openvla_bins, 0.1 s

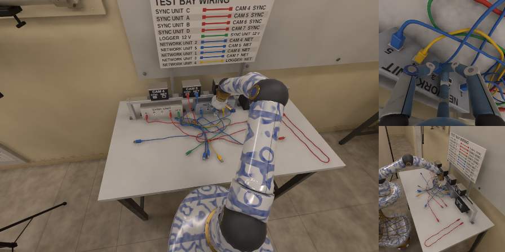R 164 -97 961, -4 36 93, -95 27 -15, 9, tips 0 -15 146, 9 8 143, -3 10 143. Base. Head -8 50. Camera 1525, 0 -64 -76

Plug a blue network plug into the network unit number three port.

129 130 126 128 128 128 17 128 128 128 128 128 128 128 128 128 128 128 128 128 128
